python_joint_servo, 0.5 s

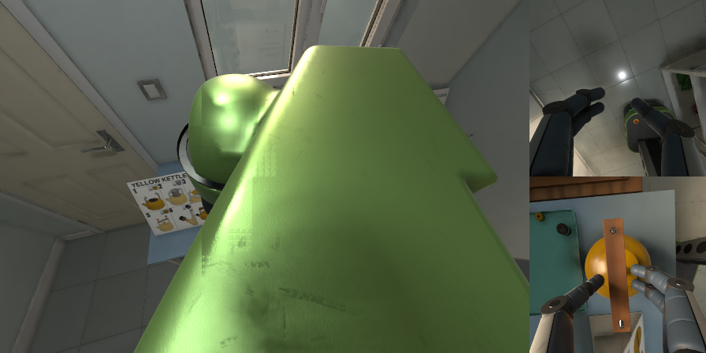R joints 87 -21 139 -1 -76 158, 59 -522 188, -26 -7 -96, -33 94 2, 36, tips 0 -27 145, 12 26 146, -12 26 146. L joints 13 27 65 40 -101 69, 623 267 74, 10 -2 -99, -18 -98 0, 36, tips 0 27 146, 12 -26 147, -12 -26 147. Torso joints 682. Base. Head -85 57. Camera 39 -70 895, 5 -55 -83, -100 -9 0
right.servo_j([1.520, -0.373, 2.422, -0.018, -1.331, 2.754])
right.gripper.move(0.036)
right.move_thumb(0.000, -0.027, 0.145)
right.move_index(0.012, 0.026, 0.146)
right.move_middle(-0.012, 0.026, 0.146)
left.servo_j([0.222, 0.463, 1.135, 0.689, -1.771, 1.206])
left.gripper.move(0.036)
left.move_thumb(0.000, 0.027, 0.146)
left.move_index(0.012, -0.026, 0.147)
left.move_middle(-0.012, -0.026, 0.147)
torso.move(0.682)
base.move(0.000, 0.000, 0.000)
head.move(-1.483, 0.987)

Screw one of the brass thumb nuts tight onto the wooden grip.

right.servo_j([1.502, -0.315, 2.481, -0.033, -1.454, 2.703])
right.gripper.move(0.030)
right.move_thumb(0.000, -0.025, 0.145)
right.move_index(0.012, 0.024, 0.146)
right.move_middle(-0.012, 0.024, 0.146)
left.servo_j([0.222, 0.463, 1.133, 0.689, -1.770, 1.205])
left.move_thumb(0.000, 0.027, 0.145)
left.move_index(0.012, -0.026, 0.146)
left.move_middle(-0.012, -0.026, 0.146)
